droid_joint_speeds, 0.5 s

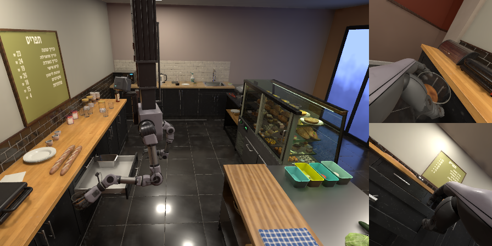R joints -56 2 72 18 77 -4, 24 -341 89, 79 -22 -57, 55 -15 82, 34, tips 15 22 124, 23 72 125, 5 71 125, -13 72 121, -33 72 110. L joints -10 23 112 -15 -43 112, 525 403 306, 80 -32 -50, -38 -93 0, 78, tips 15 0 124, 25 -92 125, 5 -93 125, -15 -91 122, -36 -86 109. Torso joints 460. Base. Camera 195 1568 1287, -28 -87 -39, -95 30 2

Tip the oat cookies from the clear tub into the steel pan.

[0.00, 0.00, 0.00, 0.00, 0.00, 0.00, 0.64, 0.000, 0.000, 0.000, 0.000, 0.000, 0.000, 0.000, 0.000, 0.000, 0.000, 0.000, 0.000, 0.000, 0.000, 0.000, 0.00, 0.00, 0.00, 0.00, 0.00, 0.00, 0.35, 0.000, 0.000, 0.000, 0.000, 0.000, 0.000, 0.000, 0.000, 0.000, 0.000, 0.000, 0.000, 0.000, 0.000, 0.000, 0.000, -0.088, -0.282, -0.043]
